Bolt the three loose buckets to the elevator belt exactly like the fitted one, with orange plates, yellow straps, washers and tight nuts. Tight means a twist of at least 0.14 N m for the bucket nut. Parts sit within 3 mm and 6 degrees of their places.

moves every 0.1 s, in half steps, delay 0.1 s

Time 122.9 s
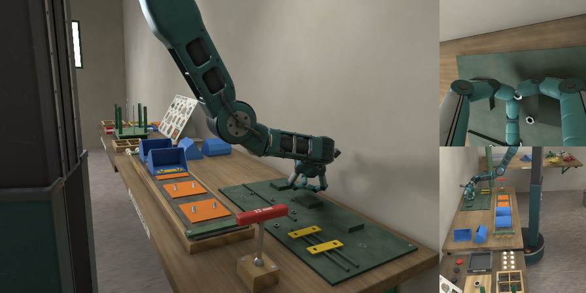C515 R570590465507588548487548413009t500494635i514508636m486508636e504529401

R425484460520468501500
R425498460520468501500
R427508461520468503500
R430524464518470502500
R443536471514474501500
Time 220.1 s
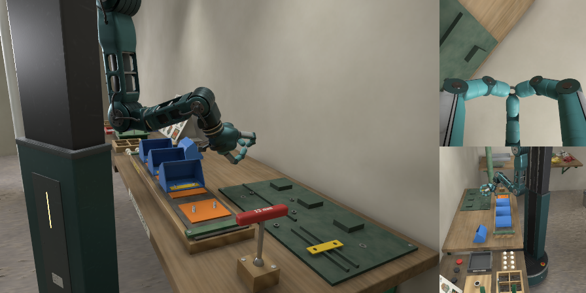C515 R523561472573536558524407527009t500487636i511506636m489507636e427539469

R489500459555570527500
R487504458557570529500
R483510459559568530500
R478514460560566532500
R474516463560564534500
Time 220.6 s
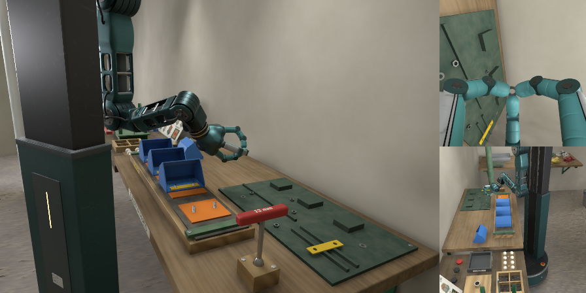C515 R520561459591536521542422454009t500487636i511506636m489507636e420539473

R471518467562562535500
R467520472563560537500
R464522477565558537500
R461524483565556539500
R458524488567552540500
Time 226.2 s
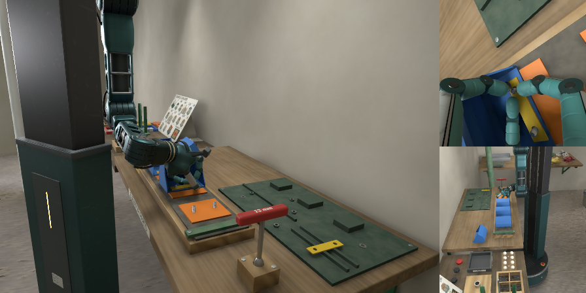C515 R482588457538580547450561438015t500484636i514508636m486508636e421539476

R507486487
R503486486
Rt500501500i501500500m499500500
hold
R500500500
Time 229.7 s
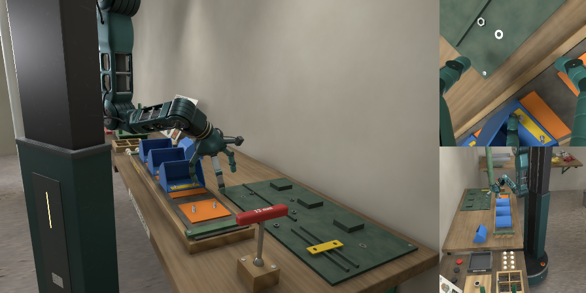C515 R499582455521597511429523434129t500427653i563536653m437537652e420539473

R502506498m500500501
R507506495
R508506494m500500501
R508506494
R506504491
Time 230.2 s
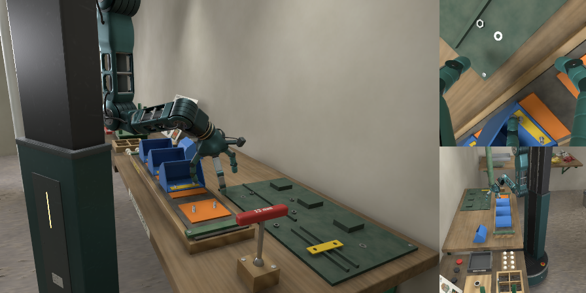C515 R501583454520597512428523434132t500427653i563536653m434538652e422539472

R506504491m504498502
R506504491
R506504491m505497502
R507506489m506496502
R505504487m508496502
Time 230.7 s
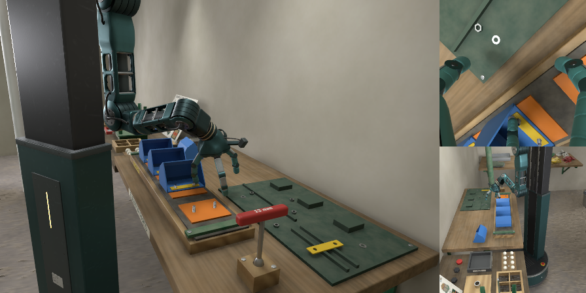C515 R502583453520597512428523435133t500427653i563536653m432539652e423539471

R506506485m508495502
R506506483m508496502
R507506479m509495502
R507508477m510494503
R508510473m512493503
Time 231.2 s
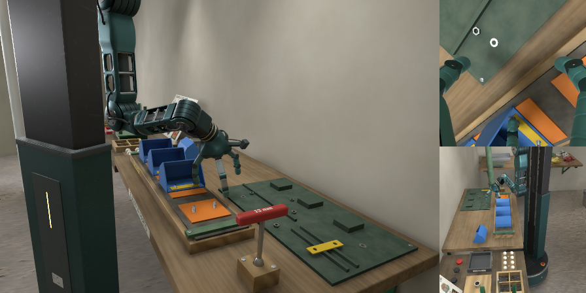C515 R503583452520597513427524436133t500427653i563536653m432540651e425539470

R509512469m514492503
R510514465m515491504
R508512463m518490504
R509510459m521488505
R510510457m523487506
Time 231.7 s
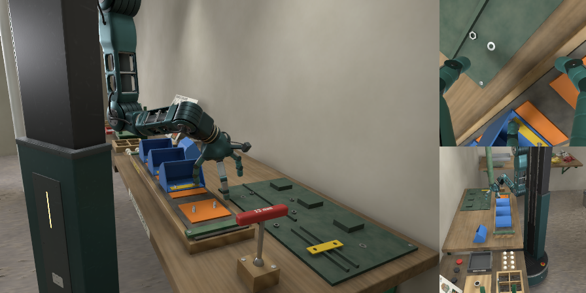C515 R504584450519597515424524440137t500427653i563536653m427542649e427539469

R511508453m526485506
R511506451m529483506
R507506479m508495502
R503502497m493504499
R501498506m487507498
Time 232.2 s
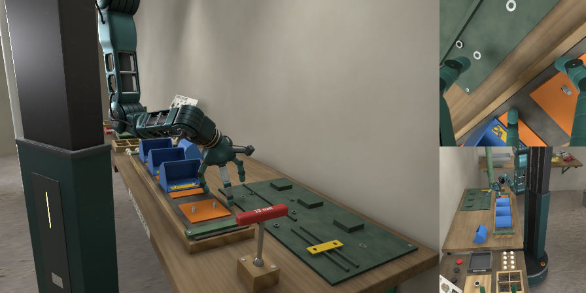C515 R506585442521597512428523435120t500427653i563536653m449529655e429539466

R498492508m486508498
R497486505m485508497
R500482498
R501482496m499501499
hold
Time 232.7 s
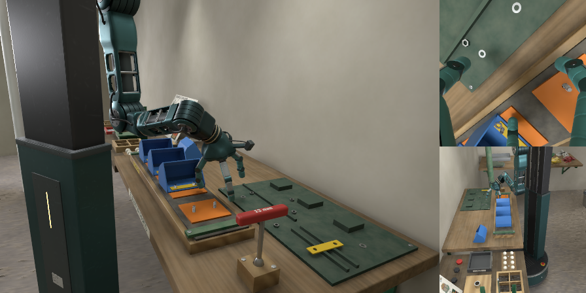C515 R506582443522597511429523434131t500427653i563536653m434538652e429539466

Rm502499501
hold
R500498500
R500498500
R501500506497498503500
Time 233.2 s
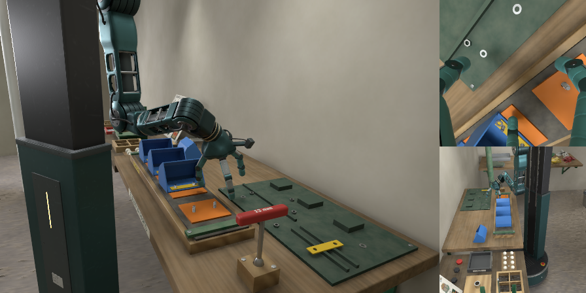C515 R506581443522597511429523434130t500427653i563536653m436537653e430539466

R498502516495496505500
R494502525494494507500
R493502531491494510500
R492502533491494512500
R493504531491494510500
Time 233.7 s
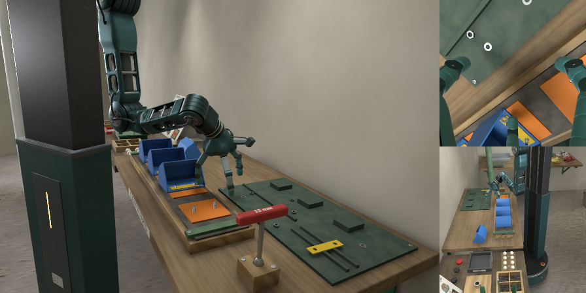C515 R504581449514599506430514430130t500427653i563536653m436537653e429539467

R493508529492494508500
R494510525492494508500
R496510516
R499508506
R500506502500500500500
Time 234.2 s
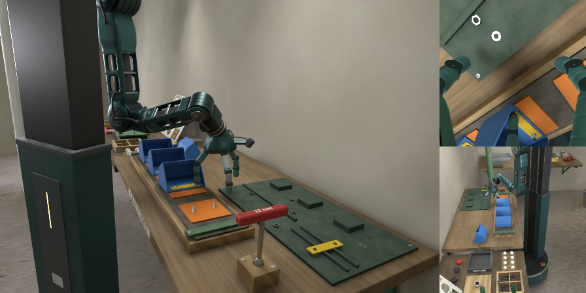C515 R503584455507600500433505426130t500427653i563536653m436537653e428539469

hold
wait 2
R500502500
R500504500
R500504500
R500506500
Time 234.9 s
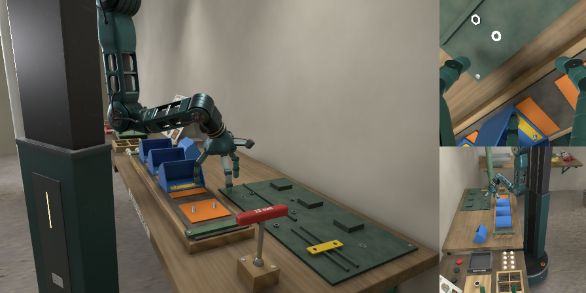C515 R503584455507600500433505426130t500427653i563536653m436537652e428539469

R500506498m501499500
R503506497
R503504495
R504504493
R504504491m503498501
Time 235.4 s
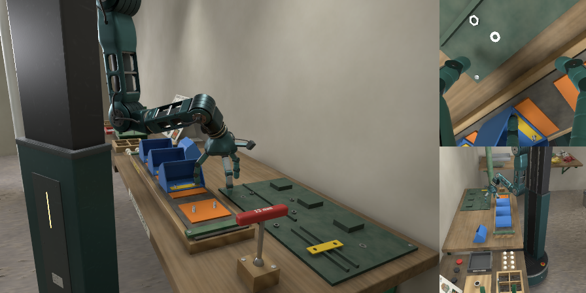C515 R503585454506600501433505426131t500427653i563536653m435538652e429539468

R504504491
R504504491
R505506489m504498502
R505508487m505497502
R505512487
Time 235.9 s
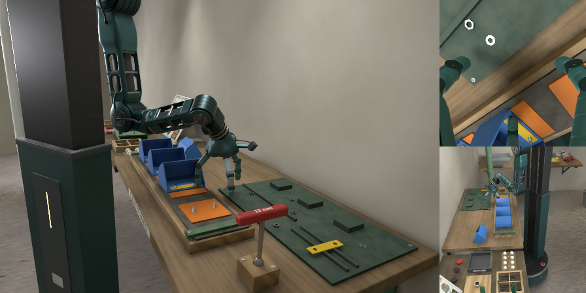C515 R504585452506600501433505426131t500427653i563536653m434538652e430539467

R505512487
R505512487
R505510487m504498501
R505506487m502499501
R506504485
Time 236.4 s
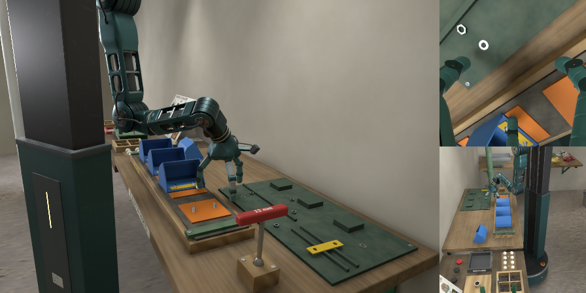C515 R505586449506600501432505426130t500427653i563536653m435537652e432539466

R506504483
R507504485
R506502491m501499500
R503502495
R500500498m502499500
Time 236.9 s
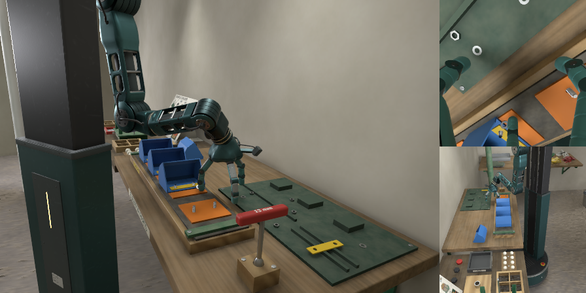C515 R507587446507600501433505426130t500427653i563536653m436537652e434539465

R500492498
R500484500m502499500
R500480500
R500480500m499500500
hold
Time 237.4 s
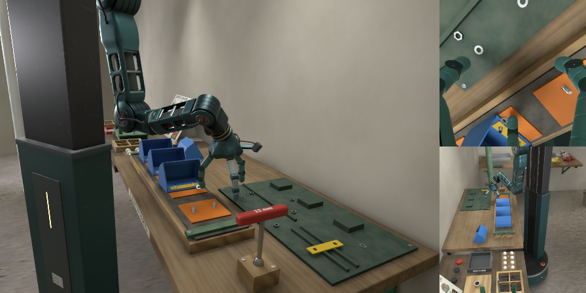C515 R507583445507600500433505426128t500427653i563536653m438536652e434539464

R500496500
hold
hold
R496502509
R490506516
R485510521
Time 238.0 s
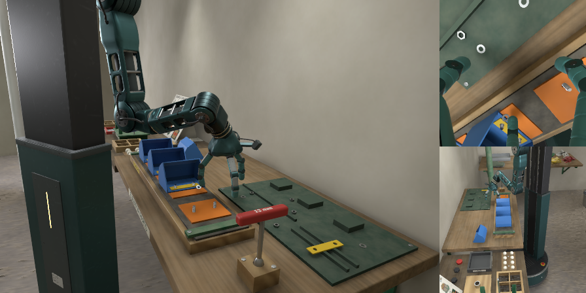C515 R506583446508600500433505426129t500427653i563536653m437537652e434539465

R485512521
R491512514
R497510505
R500508500
R500506498
